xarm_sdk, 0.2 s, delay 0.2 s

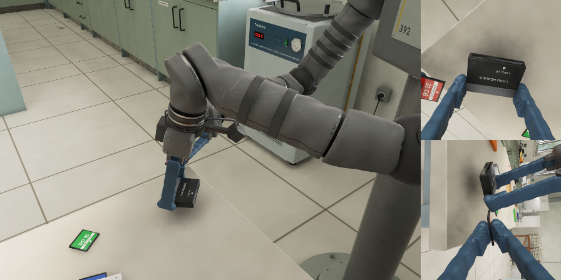R 655 18 50, 63 74 -23, 15 17 97, 2. L 688 119 47, 18 -12 -98, 37 93 -4, 68. Camera 726 647 492, -18 -82 -54, -98 22 -1
right.set_servo_cartesian([655.0, 18.1, 50.5, 103.2, 0.0, 139.7])
right.set_gripper_position(11)
left.set_servo_cartesian([688.0, 119.2, 46.9, -177.6, 12.3, 158.5])
left.set_gripper_position(468)

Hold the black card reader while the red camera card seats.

right.set_servo_cartesian([635.3, 15.5, 56.8, 103.5, 0.0, 139.8])
right.set_gripper_position(1)
left.set_servo_cartesian([694.8, 125.1, 48.6, -176.6, 9.4, 176.8])
left.set_gripper_position(400)
